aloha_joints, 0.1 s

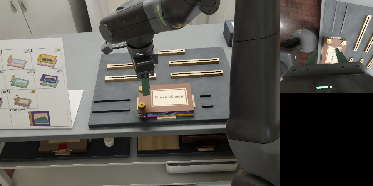R joints -44 24 96 0 60 123, 410 243 1044, 1 0 -100, 98 19 1, 60. Torso joints 497. Base. Camera -198 222 1586, 72 4 -69, -2 -100 -8
[-0.763, 0.422, 1.668, -0.006, 1.041, 2.148, 0.55, 0.497, 0.000, 0.000, 0.000]

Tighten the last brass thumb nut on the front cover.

[-0.763, 0.369, 1.650, -0.006, 1.118, 2.148, 0.55, 0.497, 0.000, 0.000, 0.000]
